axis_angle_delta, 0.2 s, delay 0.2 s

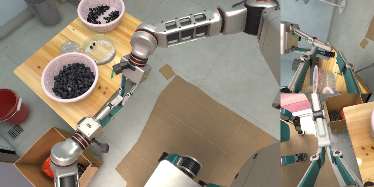R 501 -212 695, 0 54 -84, 100 0 0, 13. L 501 -183 697, 0 -97 -22, 0 22 -97, 54. Camera 275 -33 1383, 24 -32 -92, -79 -61 0

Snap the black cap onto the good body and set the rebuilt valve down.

right position: 0.0 0.0 0.0; gripper: 0.0
left position: -0.1 1.4 0.7; rotation: -1.00 -0.01 -0.01 0.1
